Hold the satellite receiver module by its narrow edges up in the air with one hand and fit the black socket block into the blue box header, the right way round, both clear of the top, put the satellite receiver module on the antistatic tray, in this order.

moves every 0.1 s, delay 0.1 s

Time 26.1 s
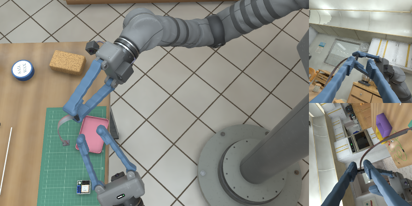C567 R458668315444504418517598494016e550719405 L469673307456447573590479539035e566683223

R487502483516491516500 L519522481481488491500
R487502483516491516500 L519522481481488491500
R487502483516491516500 L520522481481488491500
R487502483516491517500 L520522481481488491500
R486502483515491517500 L520522481481488491500
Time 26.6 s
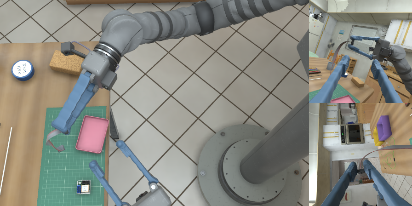C567 R453669307453512413492598518016e539707409 L477682298437474573578482560056e582676206

R488502486514492514500 L518520483483489492500e537501482
R491501489511494511500 L514515487486492494500e529505488
R493501492508496508500 L510511490490494496500
R495501493506497507500 L508508493492496496500
R495501493506497506500 L507508496493496497500e521530503
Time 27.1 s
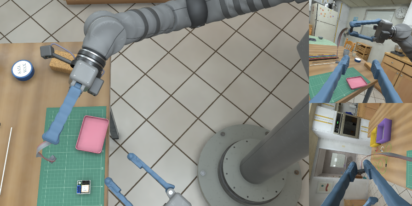C567 R448670302459519411472591532016e531697408 L483689292426495567567489573056e596676199

R495500493507496507500 L507507495494496497500e525543509
R492501490510495509500 L505506494496497498500e521538510
R489502487512493513500 Le513521506
R487502484515492515500
R486502483515491516500 L500500500500500500500
